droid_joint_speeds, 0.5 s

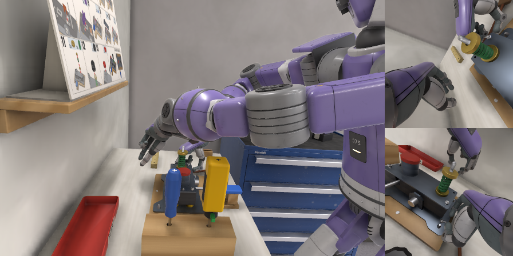R joints 87 77 -103 119 26 -33 76, 422 -264 26, -2 17 -98, 100 7 0, 8, tips 18 31 106, 18 64 108, 6 43 74, -10 40 66. L joints 98 -4 -95 61 64 -35 -24, 581 -206 98, 50 1 -87, -3 100 0, 20, tips 15 -29 125, 24 -64 126, 6 -64 125, -10 -40 66. Torso joints 453. Base. Camera 552 501 403, -16 -95 -26, -99 14 9

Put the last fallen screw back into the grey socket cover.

[-0.07, -0.01, 0.01, -0.08, -0.06, 0.15, 0.06, 0.92, 0.000, 0.000, 0.000, 0.000, 0.000, 0.000, 0.000, 0.000, 0.000, 0.000, 0.000, 0.000, 0.00, 0.00, 0.00, 0.00, 0.00, 0.00, 0.00, 0.80, 0.000, 0.000, 0.000, 0.000, 0.000, 0.000, 0.000, 0.000, 0.000, 0.000, 0.000, 0.000, 0.000, 0.000, 0.000, 0.000]
